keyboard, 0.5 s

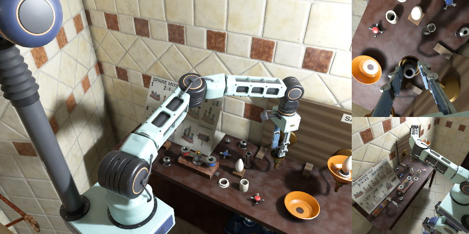R 370 820 837, -1 100 -1, -26 1 96, 40. Camera 991, -4 61 79, 100 6 0

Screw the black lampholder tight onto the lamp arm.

> d2 r2 s2 i1 q40
